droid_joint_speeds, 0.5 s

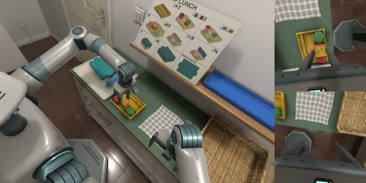R joints 154 75 -129 126 -64 101 -132, 392 -426 189, 0 0 -100, 0 -100 0, 128. L joints 105 10 -92 102 104 -87 2, 508 -60 99, 0 0 -100, -100 0 0, 53. Torso joints 542. Base. Camera 171 -380 825, 49 34 -80, 68 -72 11

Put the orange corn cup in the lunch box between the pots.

[0.00, 0.00, 0.00, 0.00, 0.00, 0.00, 0.00, 0.00, -0.10, -0.01, -0.06, 0.03, -0.11, 0.07, 0.03, 0.62, 0.000, 0.000, 0.000, 0.000]
